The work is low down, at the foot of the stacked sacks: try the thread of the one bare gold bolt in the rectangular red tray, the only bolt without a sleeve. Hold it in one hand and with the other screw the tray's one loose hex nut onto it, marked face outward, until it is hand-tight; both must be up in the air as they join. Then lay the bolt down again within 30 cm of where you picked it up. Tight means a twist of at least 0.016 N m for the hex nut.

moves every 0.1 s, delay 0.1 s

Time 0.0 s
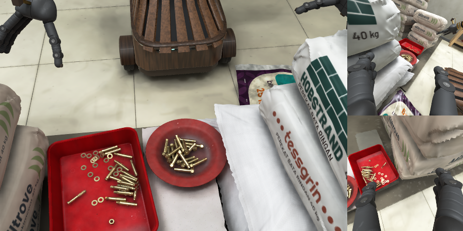C550 R412638415476573436403488523126t500425645i523574647m500574647r477574647e394588531 L598637440425529441435479573126t500576645i523426647m500426647r477426647e629574545

hold
L492501501501500501500
L480503503502501503500
L464505506503503506500
L449506507505504508500
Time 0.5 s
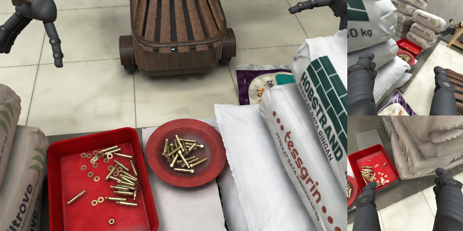C550 R412638415476573436403488523126t500425645i523574647m500574647r477574647e394588531 L589638441422527443438474574126t500576645i523426647m500426647r477426647e624578547

L441504507506504508500
L439500505506503508500
L439496502506503507500
L439493498506503507500
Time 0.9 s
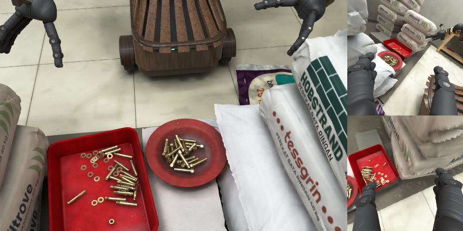C550 R412638415476573436403488523126t500425645i523574647m500574647r477574647e394588531 L566639443417522449444462574126t500576645i523426647m500426647r477426647e612588550

L441488494506503506500
L443483490506503506500
L452482488505503505500
L464485489504502503500
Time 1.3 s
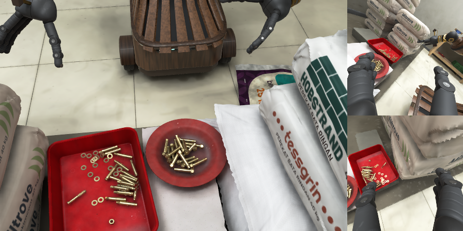C550 R412638415476573436403488523126t500425645i523574647m500574647r477574647e394588531 L538632440413518454452450572126t500576645i523426647m500426647r477426647e585600549

L479490493502501502500
L492496497
hold
hold
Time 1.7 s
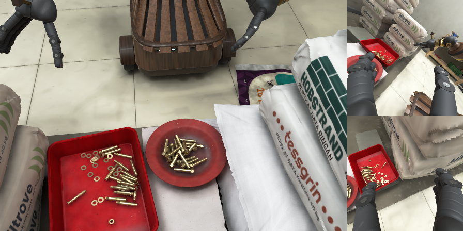C550 R412638415476573436403488523126t500425645i523574647m500574647r477574647e394588531 L533630438412518455453447571126t500576645i523426647m500426647r477426647e579602548

hold
Ri500506498r500506498
Ri500516492r500516492
Ri500516491r500516491
Ri500522485r500522485
Ri500516489r500516489
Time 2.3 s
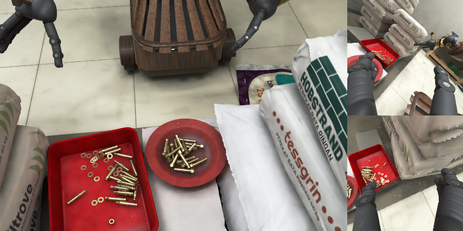C550 R412638415476573436403488523126t500425645i523586641m500574647r477586641e394588531 L533630438412518455453448571126t500576645i523426647m500426647r477426647e579602548

Ri500512491r500512491
hold
Ri500501499r500501499
Ri500502498r500502498
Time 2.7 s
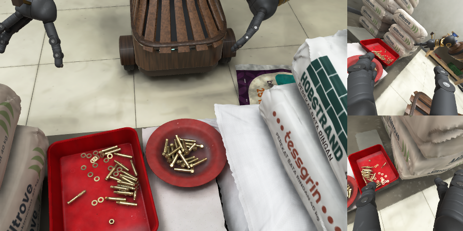C550 R412638415476573436403488523126t500424645i523601631m500574647r477601631e394588531 L533630438412518455453448571126t500576645i523426647m500426647r477426647e579602548

Li500495498r500495498
Li500485492r500485492
Li500483491r500483491
Li500478486r500478486
Li500484489r500484489
